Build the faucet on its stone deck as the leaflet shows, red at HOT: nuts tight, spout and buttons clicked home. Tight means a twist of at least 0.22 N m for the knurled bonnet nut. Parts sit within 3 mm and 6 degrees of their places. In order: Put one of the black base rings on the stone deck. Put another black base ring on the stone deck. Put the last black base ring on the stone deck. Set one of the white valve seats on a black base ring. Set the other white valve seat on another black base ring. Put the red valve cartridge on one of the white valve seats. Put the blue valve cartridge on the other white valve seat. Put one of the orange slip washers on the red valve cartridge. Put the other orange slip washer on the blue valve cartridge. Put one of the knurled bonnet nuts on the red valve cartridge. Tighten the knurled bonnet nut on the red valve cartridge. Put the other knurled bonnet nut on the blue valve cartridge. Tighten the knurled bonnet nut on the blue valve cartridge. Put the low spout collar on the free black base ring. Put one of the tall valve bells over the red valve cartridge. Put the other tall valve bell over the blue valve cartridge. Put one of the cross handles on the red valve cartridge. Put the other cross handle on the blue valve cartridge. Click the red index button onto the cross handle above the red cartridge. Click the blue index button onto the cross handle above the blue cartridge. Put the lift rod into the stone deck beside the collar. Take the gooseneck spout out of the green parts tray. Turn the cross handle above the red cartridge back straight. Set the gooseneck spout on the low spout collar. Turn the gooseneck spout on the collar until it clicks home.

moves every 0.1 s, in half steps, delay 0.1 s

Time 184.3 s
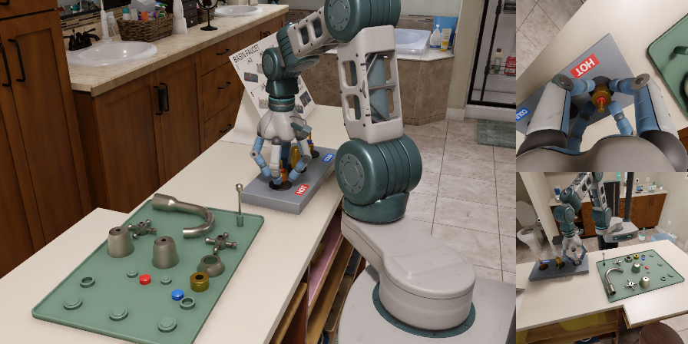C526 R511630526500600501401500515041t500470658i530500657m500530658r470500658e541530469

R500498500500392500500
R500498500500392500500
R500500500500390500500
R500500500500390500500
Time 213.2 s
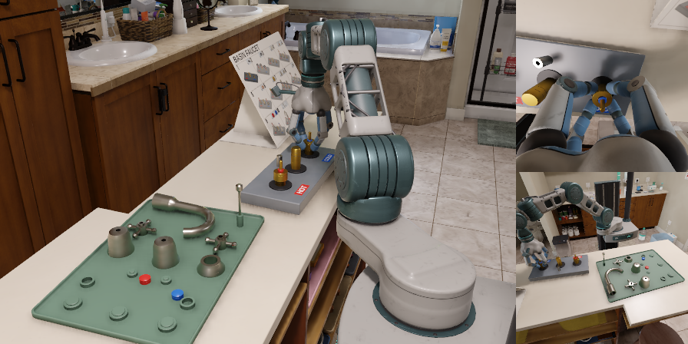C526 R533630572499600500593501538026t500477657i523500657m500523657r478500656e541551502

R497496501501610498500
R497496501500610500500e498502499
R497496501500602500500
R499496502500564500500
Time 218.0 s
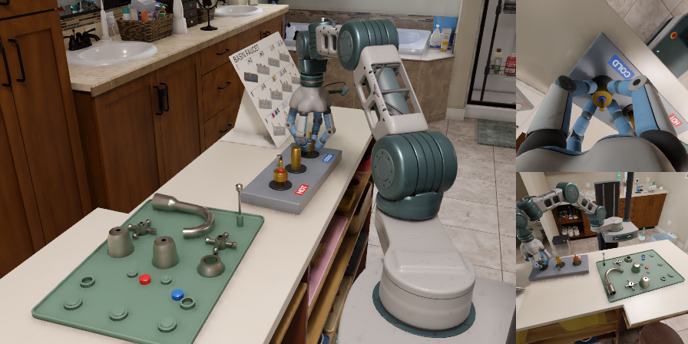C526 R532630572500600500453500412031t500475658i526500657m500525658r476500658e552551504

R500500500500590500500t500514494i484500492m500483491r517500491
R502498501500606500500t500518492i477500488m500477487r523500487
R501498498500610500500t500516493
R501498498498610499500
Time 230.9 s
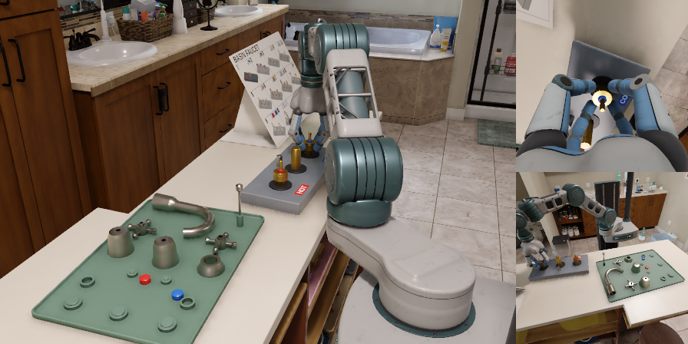C526 R532630572500600500564500423037t500472657i528500657m500528657r472500657e538552501

R498482499500502500500t500498501i502500501
R500468500
R500460500
R500462500
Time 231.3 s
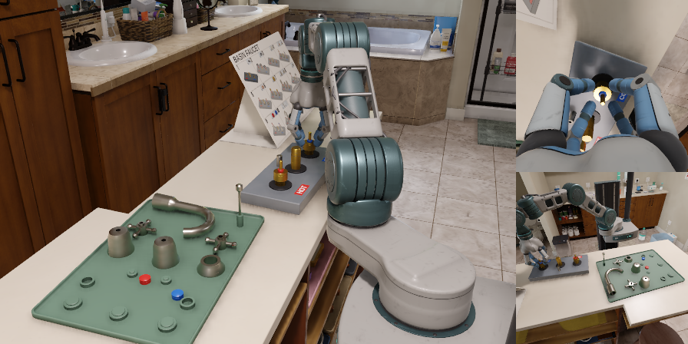C526 R532625572500600500563500423040t500470657i530500657m500530657r471500657e538552501

R500468500
R500478500
hold
R500498500
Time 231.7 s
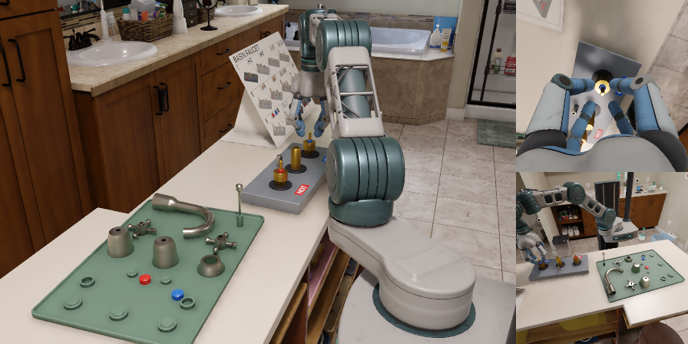C526 R532619572500600500564500423041t500470658i530500658m500530657r471500657e539551500

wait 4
R500502500
R500504500
hold
hold
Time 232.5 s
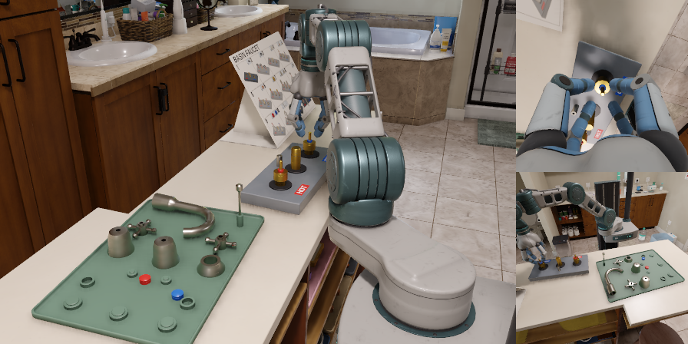C526 R532620572500600500563500423041t500470658i530500658m500530657r471500657e539551500

hold
Rt500498500i502500501m500502501r497500501
Rt500486504i519500505m500515505r478500506
Rt500467505i552500503m500536506r444500503
Rt500451502i577500490m500549502r419500487
Rt500453497i569500482m500547497r433500482
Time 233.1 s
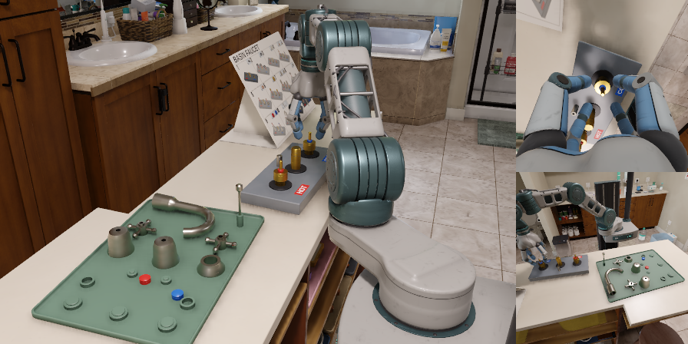C526 R532620572500600500563500423067t500456661i547500662m500542661r451500663e539551500

Rm500535494r460500483
Rt500484496i520500487r484500490
Ri513500490r488500491
Ri509500493r490500492
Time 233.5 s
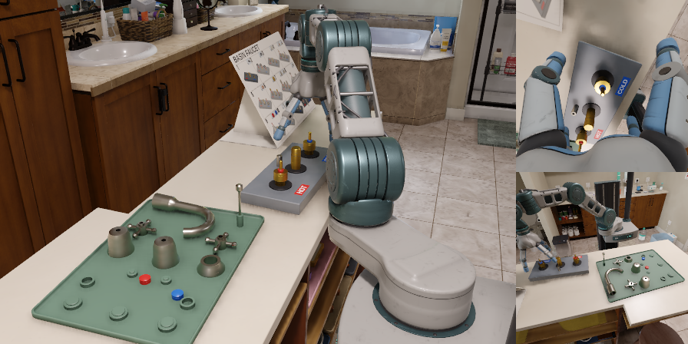C526 R532620572500600500563500423160t500410659i614500646m500590658r386500646e539551500

R499494497t500509500i507500494m500491500
R496482491t500511500m500488500
R487472473501494498500t500511500m500488500
R473470445501482498500t500510499m500489499
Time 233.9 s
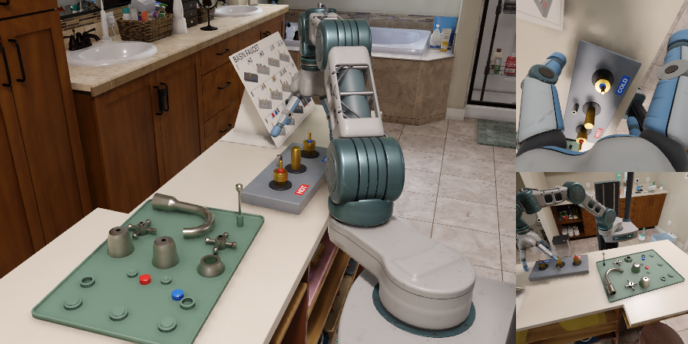C526 R532618571500600500563500423152t500415658i623500639m500586658r376500639e539550499

R461474420501472498500t500510499m500489499
R455482406502466496500t500510500m500489500
R453490400502464496500t500511500m500488500
R451492400502462496500t500512500m500487500
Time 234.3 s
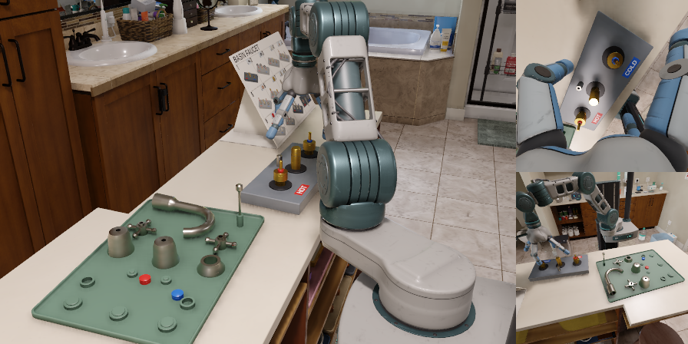C526 R525613556501600502577501436126t500427657i624500638m500573657r376500638e533539484

R454494403500460496500t500511500m500488500
R458496408500460496500t500511500m500488500
R458496412500462496500t500512500m500488500
R459494415501462494500t500512500m500488500
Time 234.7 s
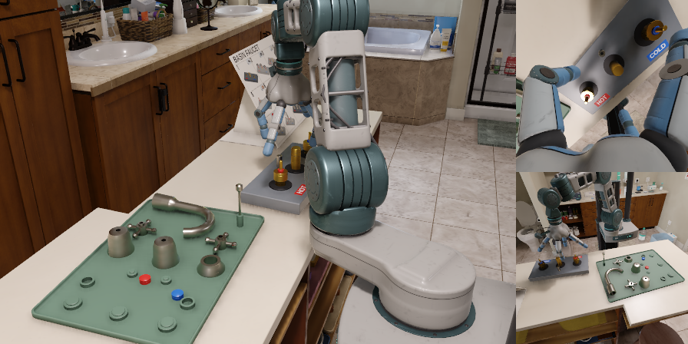C526 R515612536502600505592500461099t500441658i624500638m500559657r376500638e529531464

R460496418501462494500t500512500m500488500
R461496420498462495500t500512500m500488500
R462496423498462495500t500512500m500488500
R463496424498462495500t500513500m500488500
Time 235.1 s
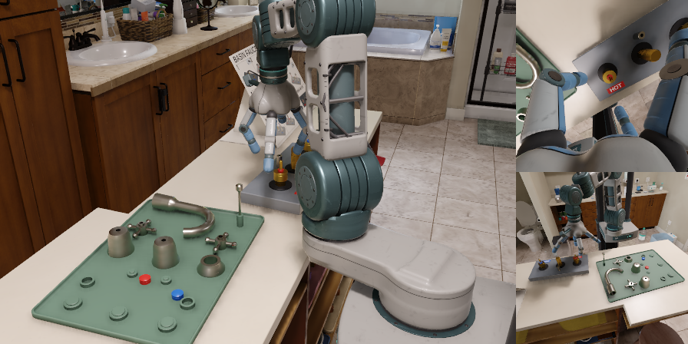C526 R507611518505600507599496488071t500456658i624500638m500545658r376500638e527528447

R463496421498462495500t500513500m500488500
R463496420499460493500t500513500m500488500
R462496419499462493500t500513500m500488500e514500448
R460496418498462495500t500513500m500488500
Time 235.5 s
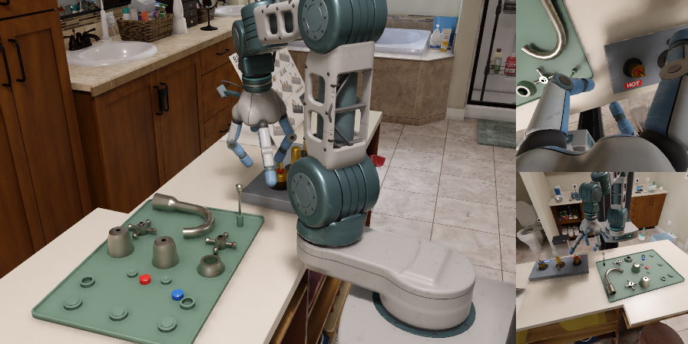C526 R499610501507599509598492517041t500471658i624500638m500531658r376500638e528527434

R458496417498462495500t500506500m500488500
R456496411499462493500t500505500m500494500
R455498406498462492500m500494500
R454500403498462492500t500505498i500500501m500495498
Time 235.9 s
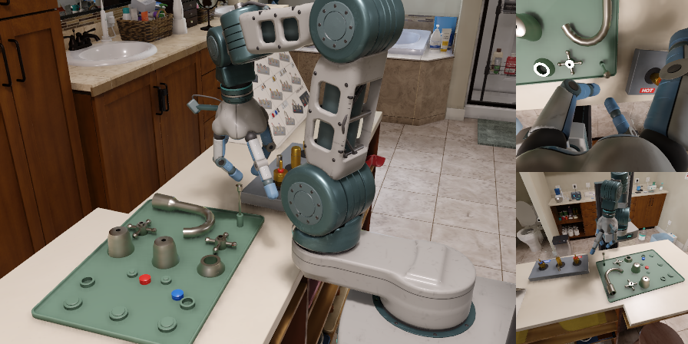C526 R491609482508599511589488544017t500482658i624500638m500519658r376500638e531527423

R454510403498462492500t500501500m500498500
R457530407498464492500m500499500
R463554424498468495500
R477572454499480497500
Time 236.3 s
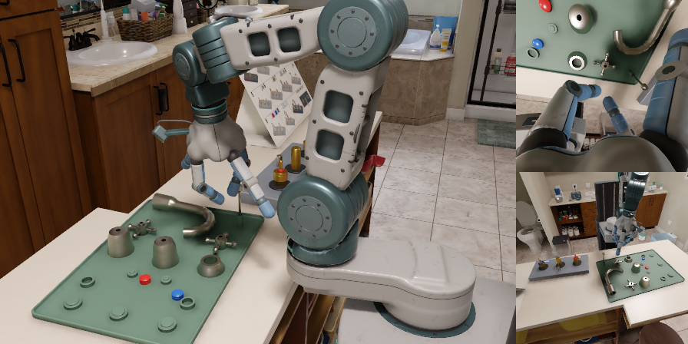C526 R481612462511599513572483567012t500485658i624500638m500515657r376500638e531528417

R490576476498490499500
R498566492i500500499
R500550500
R501530503
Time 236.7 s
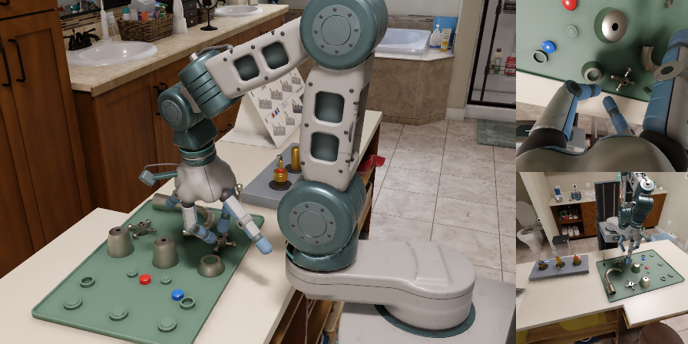C526 R478627455512598514564482574012t500484658i624500639m500515658r376500638e525527417

R501514503
R500504500
hold
hold
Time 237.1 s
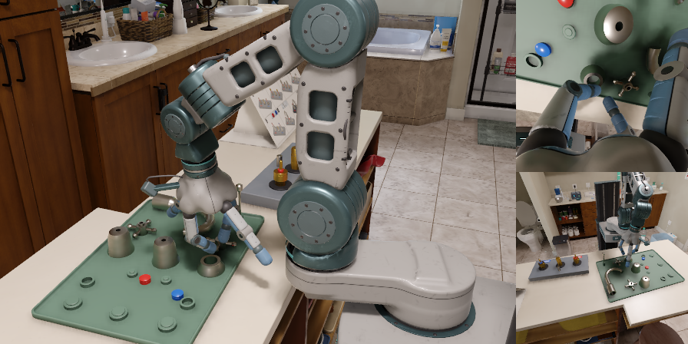C526 R478632455511598513565482574012t500484658i624500638m500515658r376500638e523527419

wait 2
R500510500500494500500
R500520500500490500500
R499528502498490499500
R499530502498494499500
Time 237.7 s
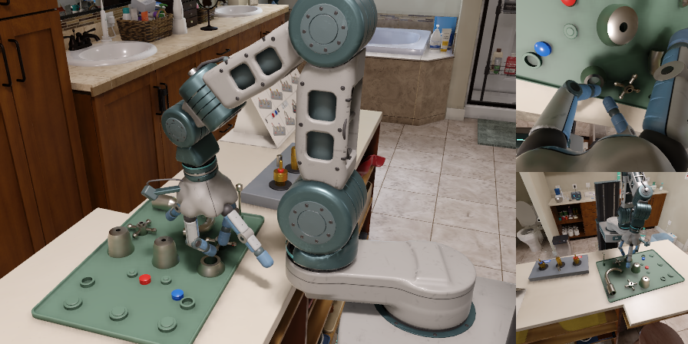C526 R478634455511598514562483577012t500484658i624500638m500515658r376500638e522527419

R500526500500496500500
R500518500
hold
R500502500
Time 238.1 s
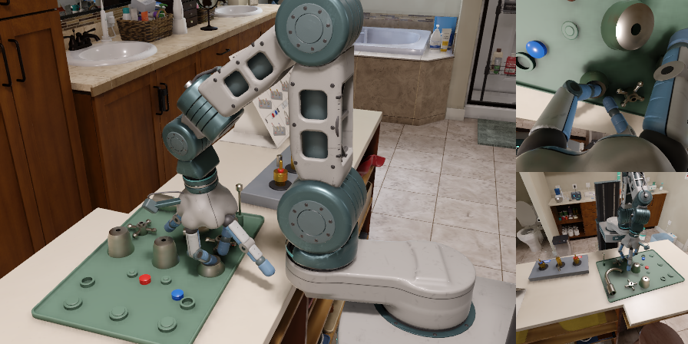C526 R478639455511598514559483579012t500485658i624500638m500515658r376500638e518527421

Rt500499500
hold
Rt500505500m500495500
hold
Rt500505500m500495500
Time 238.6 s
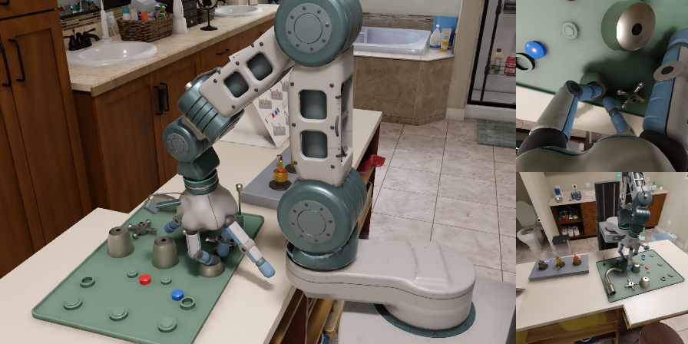C526 R478639455511599514559483579008t500487658i624500638m500514658r376500638e518527421

Rt500498500m500495500
Rt500504498m500495497
Rt500510495i497500502m500488493r503500502
Rt500515492i494500505m500481488r506500505
Rt500515492i493500506m500480487r507500506
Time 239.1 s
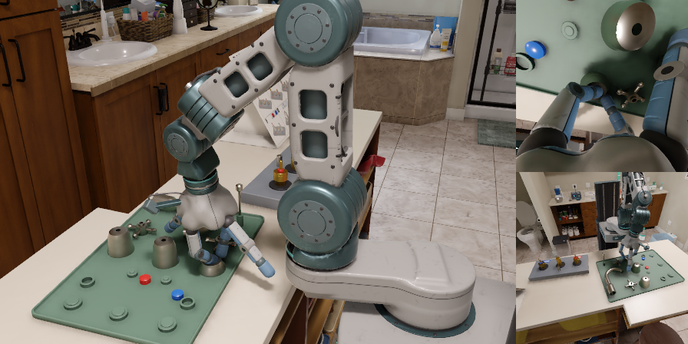C526 R478639455511598514559483579002t500489658i623500639m500510657r377500639e518527421

R500500500i493500505r507500505
Ri493500505m500480487r507500505
Ri493500505r507500505
Ri493500505r507500505
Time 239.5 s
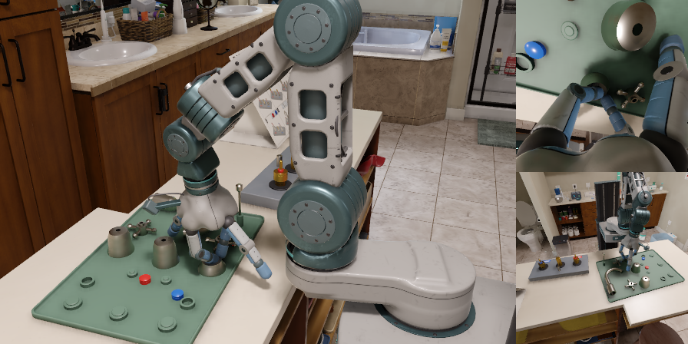C526 R478640455511598514559483579000t500491657i615500645m500510657r385500645e518527421

Ri493500505r507500505
R500496500i493500504r507500504
R500482500i493500504r507500504
R500462500i492500504r507500504
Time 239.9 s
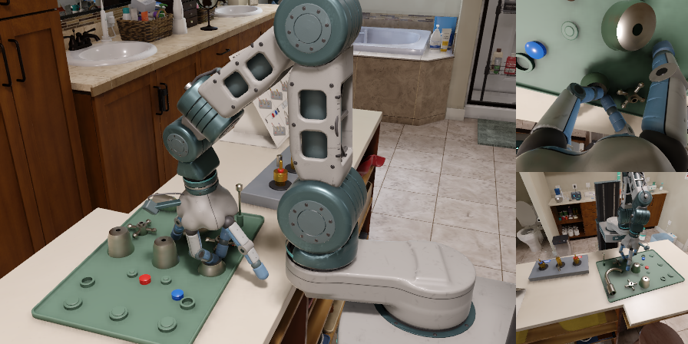C526 R478639455511598514559483579000t500491657i607500651m500510657r393500651e518527421

R500436500i492500504r508500504
R502416505
R509404518
R519404537
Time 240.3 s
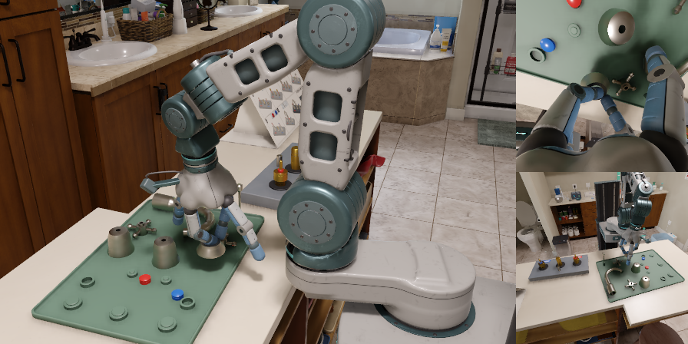C526 R478627455510599514559483579000t500491657i599500655m500510657r401500655e527527417

R532426564
R540452587
R547478600e506500540
R549494603
